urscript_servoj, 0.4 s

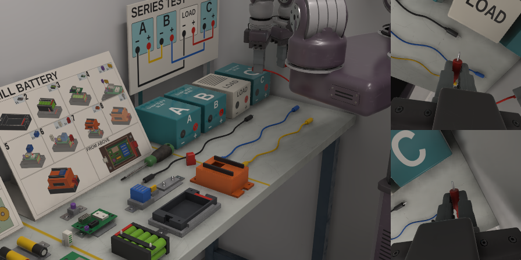R joints 2 40 19 98 -10 19 15, 470 -213 140, 7 -6 -100, -13 -99 5, 12. L joints -32 41 18 88 2 32 63, 429 -47 168, 0 -2 -100, 53 -85 2, 12. Torso joints 854. Base. Camera -736 1294 744, 67 -62 -40, -68 -73 1
servoj([0.0297, 0.7060, 0.3267, 1.7138, -0.1663, 0.3258, 0.2562]) # right
rq_move(221) # right
servoj([-0.5609, 0.7081, 0.3199, 1.5403, 0.0320, 0.5567, 1.0914]) # left
rq_move(221) # left
set_torso([0.854])
set_base([0.000, 0.000, 0.0000])

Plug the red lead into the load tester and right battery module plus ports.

servoj([0.0392, 0.8467, 0.3491, 1.6393, -0.1540, 0.2143, -0.0395]) # right
rq_move(255) # right
servoj([-0.6016, 0.9628, 0.3086, 1.3181, 0.0612, 0.5198, 0.8263]) # left
rq_move(254) # left
set_base([0.000, 0.000, -0.0003])
